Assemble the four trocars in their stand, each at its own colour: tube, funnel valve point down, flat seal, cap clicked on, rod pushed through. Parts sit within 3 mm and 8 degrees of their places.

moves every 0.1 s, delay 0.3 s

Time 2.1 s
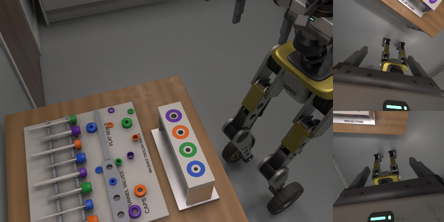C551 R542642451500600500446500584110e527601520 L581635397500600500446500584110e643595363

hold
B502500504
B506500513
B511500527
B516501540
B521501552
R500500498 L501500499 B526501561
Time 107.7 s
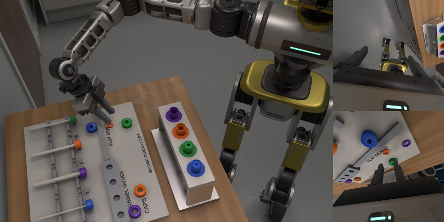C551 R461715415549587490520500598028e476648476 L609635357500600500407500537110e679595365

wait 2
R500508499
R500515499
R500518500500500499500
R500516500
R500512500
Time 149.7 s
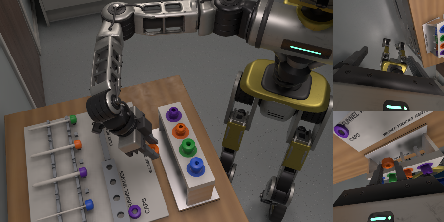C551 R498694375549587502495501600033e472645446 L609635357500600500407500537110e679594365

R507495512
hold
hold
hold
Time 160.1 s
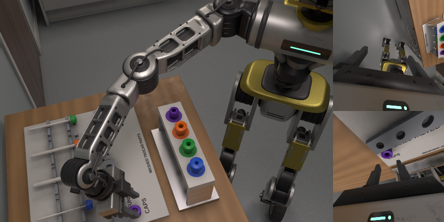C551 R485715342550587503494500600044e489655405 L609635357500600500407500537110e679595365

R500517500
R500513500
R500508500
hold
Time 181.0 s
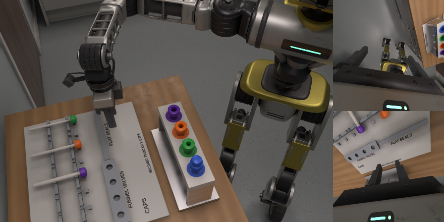C551 R465692397505599490488510599037e474646471 L609635357500600500407500537110e679595365

R462516523500496518500
R461518523500496518500e509497520
R462520522499495518500e510497520
R465520521498495518500e509497516
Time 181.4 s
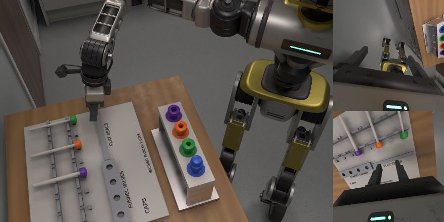C551 R449699407479597488479507598037e478644482 L609635357500600500407500537110e679595365

R474520516499496515500
R484518510499498511500
R492511504499499506500
hold
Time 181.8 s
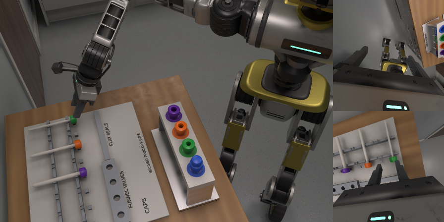C551 R433707416456588485471501596037e482643489 L609635357500600500407500537110e679594365

hold
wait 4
R500510500
R501519500
R501522500
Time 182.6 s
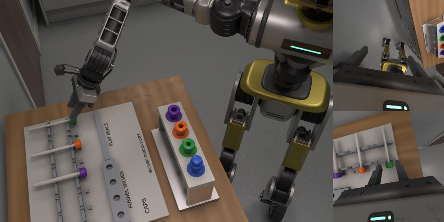C551 R430711418449585484470500595037e483642491 L609635357500600500407500537110e679594365

R500519500
R500514500
R500510500
hold
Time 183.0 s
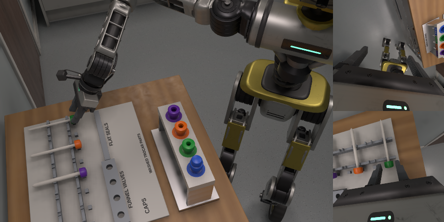C551 R430717418450585484470500595037e482643489 L609635357500600500407500537110e679594365

hold
hold
R500500501500500500463
hold
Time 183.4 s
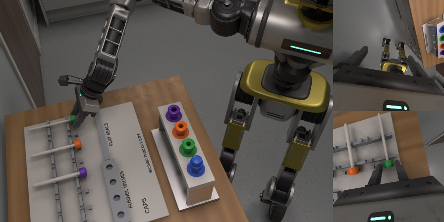C551 R430722418450585484470500595037e481643487 L609635357500600500407500537110e679594365

hold
hold
hold
hold
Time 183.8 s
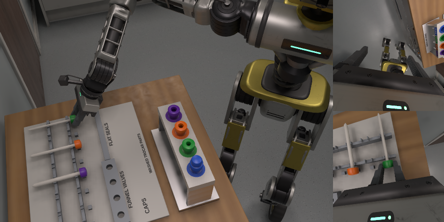C551 R430722418449585484470500595026e481643487 L609635357500600500407500537110e679594365

R500490500
R501479499500501499500
R508469495499503493500
R516465491499505487500
R522465488499506484500
R527467485499506483500
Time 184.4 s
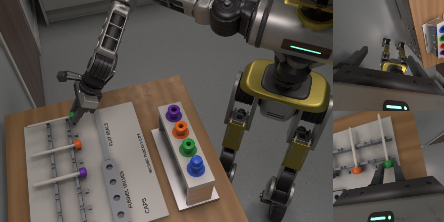C551 R431716418451586484471501596026e482642488 L609635357500600500407500537110e679594365

R529469483499506482500
R530470483499506482500
R531471483499507482500
R531472482499507483500
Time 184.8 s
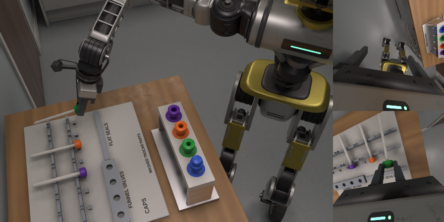C551 R441701412470594486480508598026e482642488 L609635357500600500407500537110e679594365

R531472482499507483500
R531472482499507482500
R531473483498506482500
R531474482498506483500
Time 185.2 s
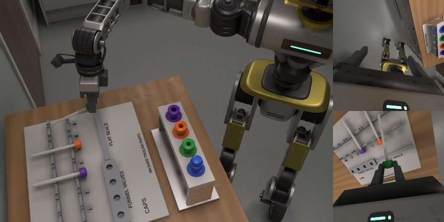C551 R454689405494599486493514599026e478644482 L609635357500600500407500537110e679594365

R531474482499507483500
R532474482499507482500
R532475482498506482500
R532475483498506483500
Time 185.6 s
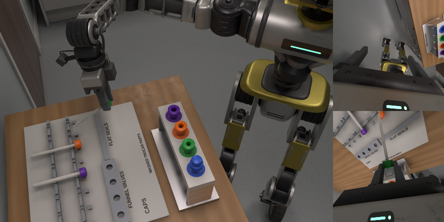C551 R467677397518597483506516598026e475645474 L609635357500600500407500537110e679594365

R532476482499507483500
R532476481499507482500e498496489 Le499500500
R532476481498506482500
R532476482498506483500
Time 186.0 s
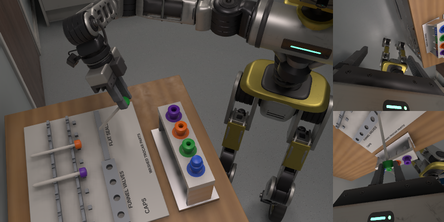C551 R481666390540589478520515597026e474645468 L609635357500600500407500537110e679594365

R533479482499507483500
R533479481498507482500
R533481481498506482500
R532484482498506483500
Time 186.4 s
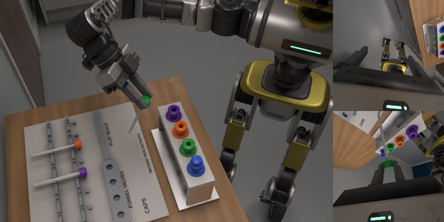C551 R495656382559576472532510594026e473644463 L609635357500600500407500537110e679595365

R526492485499505487500
R518499490499504490500
R509502495
hold
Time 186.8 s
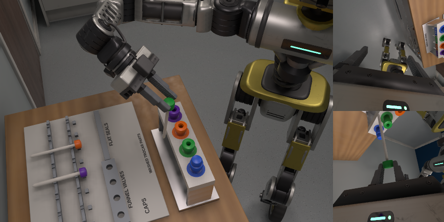C551 R509649374573558464542502591026e472644460 L609635357500600500407500537110e679595365

R500501500500500500500
hold
hold
hold
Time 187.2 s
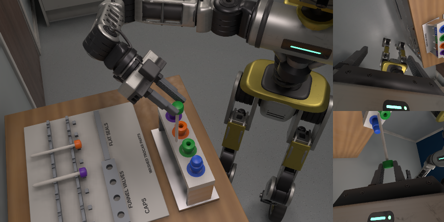C551 R512649372576553462545500589026e472645460 L609635357500600500407500537110e679595365

hold
R506500501
R512500502
R516501503
R516502503
R512504502
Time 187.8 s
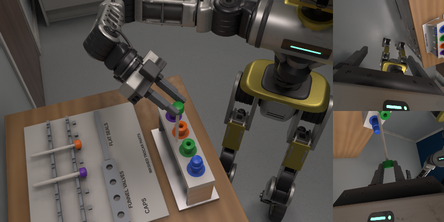C551 R513649372576553462545500589026e472645460 L609635357500600500407500537110e679595365

R506505501
R502507501
R500509500
R500509500
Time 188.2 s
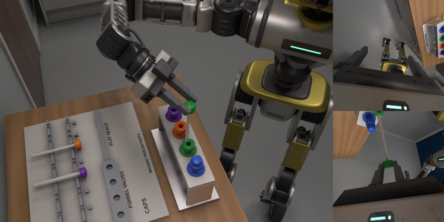C551 R519650373576553462545500589026e472645462 L609635357500600500407500537110e679595365

R500508500
hold
hold
R500500500
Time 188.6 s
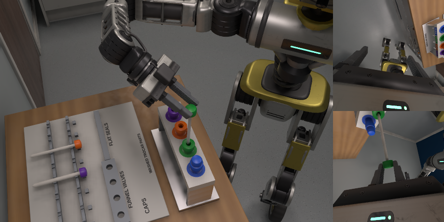C551 R520653373576553462545500589026e473646463 L609635357500600500407500537110e679595365

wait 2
R500511500
R500522500
R500531500
R500535501
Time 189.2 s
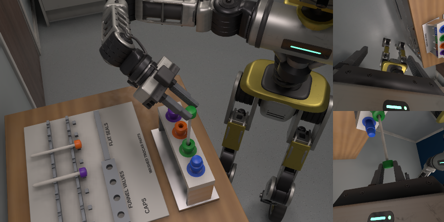C551 R520655373576553462545500589026e473646463 L609635357500600500407500537110e679595365

R500538501
R500538501
R500536501
R500532500
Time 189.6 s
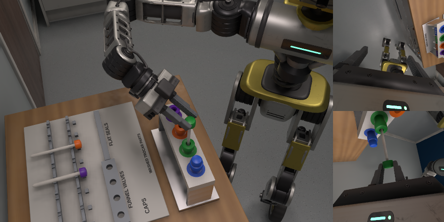C551 R520667373576553462545500589026e473648465 L609635357500600500407500537110e679595365

R500524500
R500516500
R500508501
R500503500500500500511
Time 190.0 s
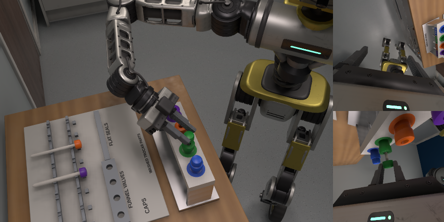C551 R520681373576553462545500589026e473650466 L609635357500600500407500537110e679595365

R500501500
hold
hold
R500499500
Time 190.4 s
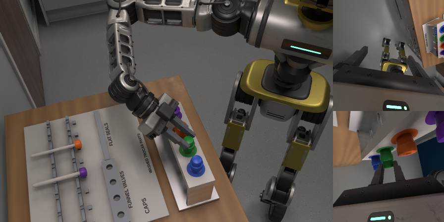C551 R520686373576553462545500589031e473650466 L609635357500600500407500537110e679595365

hold
hold
R499490500500500501500
R496482501500499504500
R485483504501496510500
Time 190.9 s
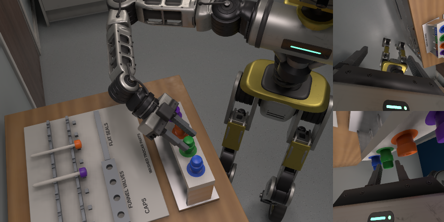C551 R520686374576553462545500589037e473650466 L609635357500600500407500537110e679595365

R474490506501494515500
R467497508502493517500
R466502509502493518500
R466505508502493519500
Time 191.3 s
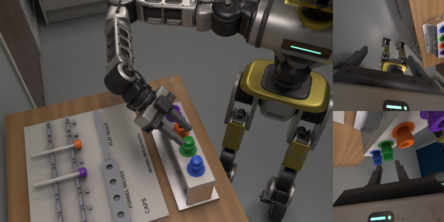C551 R516681375571561465541504591037e473649466 L609635357500600500407500537110e679595365

R465507508501493519500
R465509508501493519500e499495499
R465510509502493519500
R466510509502493518500
